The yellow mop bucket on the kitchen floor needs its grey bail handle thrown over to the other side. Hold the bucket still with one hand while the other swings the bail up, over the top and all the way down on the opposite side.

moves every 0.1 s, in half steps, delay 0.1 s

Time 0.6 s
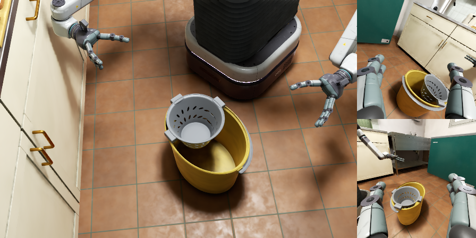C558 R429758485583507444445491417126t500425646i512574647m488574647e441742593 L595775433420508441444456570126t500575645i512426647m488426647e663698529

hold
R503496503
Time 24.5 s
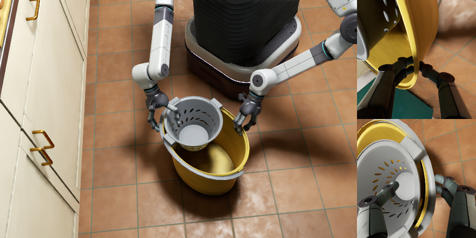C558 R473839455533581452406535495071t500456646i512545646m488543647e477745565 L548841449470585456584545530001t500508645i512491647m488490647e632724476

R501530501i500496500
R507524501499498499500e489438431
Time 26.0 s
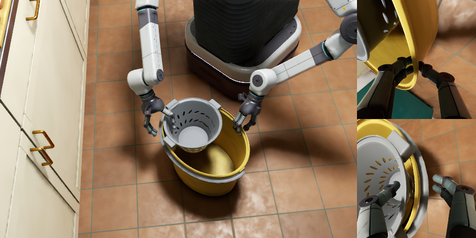C558 R468838452534582453406534493068t500457646i512541646m488542647e458735559 L548841449470585457584545530002t500508645i512488648m488488648e632724476

R503422505e427494542 L501490501t500503500i500499499m500498499
R506412503e438486533 L501486501t500503500i500499499m500498499
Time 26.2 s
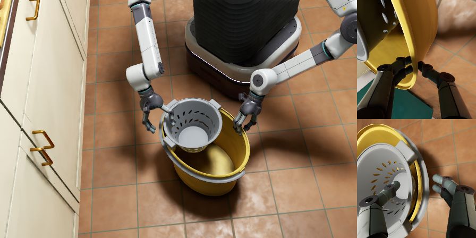C558 R468830453533582453406534493068t500457646i512541646m488542647e449734565 L548841449470585457584545530005t500509645i512487648m488487647e632723476

R503408503e446482527 L504478504t500507500i500495499m500495499
R500416506499498499500e453482523 L507470507500498500500t500513500i500489499m500490500
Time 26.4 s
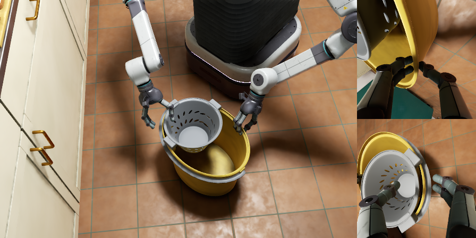C558 R468823453533582453406534493068t500457646i512541646m488542647e445733567 L548840449470585457584545530008t500511645i512486647m488486647e632723475

R496424510e460482521 L513456506500496500500t500520499i500485499m500486500
R494426513e462482522 L519444512500496500500t500516500i500487500m500487500
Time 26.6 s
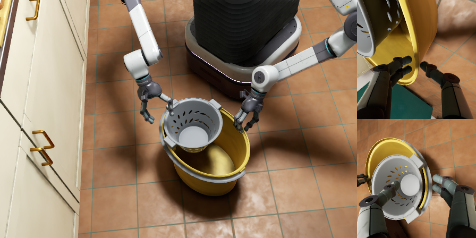C558 R468813454534581453406534492068t500457646i512541646m488542647e437730572 L550835450471585456584545531027t500522645i512478647m488479647e635719474

R490430515e466480520 L526426515499496499500t500509500i500492500
R490438518e470482519 L532410521499496499500
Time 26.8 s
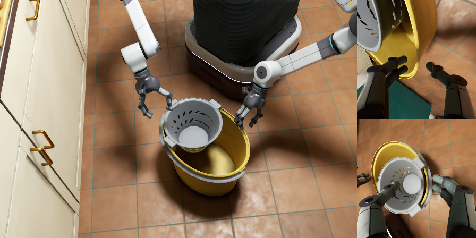C558 R466805455534581453406534492068t500457646i512541646m488542647e433728574 L552828451472585456583545532042t500531645i512471647m488472647e637712472

R491448516e475486516 L533404526500496500500i500499500
R494460513e482490511 L529410534500494500500
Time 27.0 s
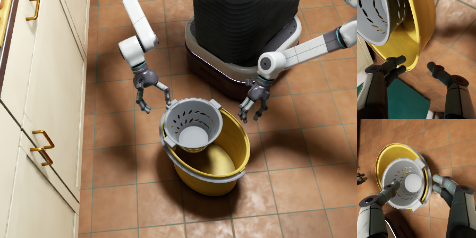C558 R465800457534581452406534492068t500457646i512541646m488542647e430727577 L556818454472585455583545534044t500531645i512470647m488470647e640702469

R495476509e490494505 L522428536
Re499496499 L516446530499496501500
